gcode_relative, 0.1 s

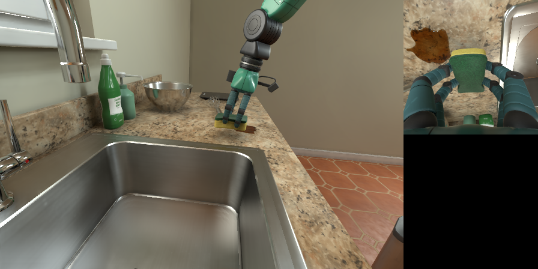R 142 -521 229, 11 -16 -98, 82 57 0, 47, tips 18 -35 147, 18 28 147, -18 28 147, -18 -30 147. Camera 576 -135 410, -58 -72 -39, -79 61 5

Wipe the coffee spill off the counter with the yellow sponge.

G91 G1 X-6.2 Y7.4 Z-9.6 A0.0 B0.0 C0.0 S31.5
